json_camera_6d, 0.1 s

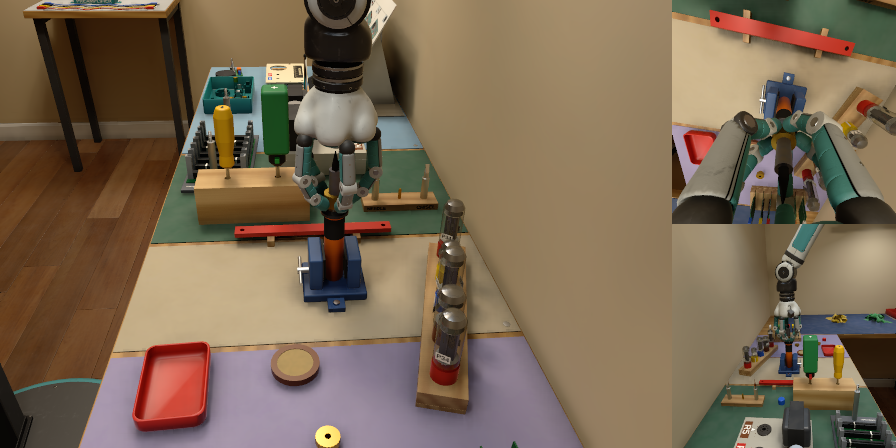R -1 -38 720, -2 84 54, 79 35 -51, 23, tips 0 -19 146, 15 -10 145, 14 13 145, -10 18 146, -20 -3 146. Base. Camera 506, 2 -84 -54
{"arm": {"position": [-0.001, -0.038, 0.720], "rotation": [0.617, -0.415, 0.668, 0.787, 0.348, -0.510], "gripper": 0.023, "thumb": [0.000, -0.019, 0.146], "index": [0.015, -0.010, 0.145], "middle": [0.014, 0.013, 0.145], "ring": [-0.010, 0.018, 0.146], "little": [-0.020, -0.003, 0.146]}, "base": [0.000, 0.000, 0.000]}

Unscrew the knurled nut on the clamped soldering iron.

{"arm": {"position": [0.000, -0.038, 0.719], "rotation": [0.184, -0.527, 0.830, 0.983, 0.118, -0.143], "gripper": 0.008, "thumb": [0.000, -0.003, 0.137], "index": [-0.001, 0.003, 0.134], "middle": [-0.002, 0.000, 0.134], "ring": [-0.001, -0.001, 0.134], "little": [0.003, -0.003, 0.133]}, "base": [0.000, 0.000, 0.000]}
